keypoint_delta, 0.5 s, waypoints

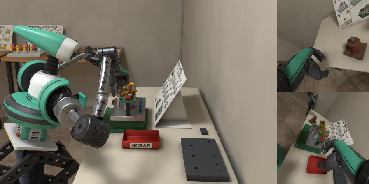R -96 437 1272, 0 100 1, 33 -1 94, 35, tips 15 22 125, 24 71 126, 7 72 125, -10 40 66, -21 39 59. L -205 577 1899, 0 100 0, -86 0 -51, 38, tips 16 -20 124, 24 -73 126, 6 -73 125, -10 -40 66, -22 -40 59. Base. Camera 692, 0 33 95, 100 0 0

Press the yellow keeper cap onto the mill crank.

R492508469499499498499500498t500500500i500501500r500500500l500500500 L500500500499501500499501500t500500500r500500500l500500500 B500500500
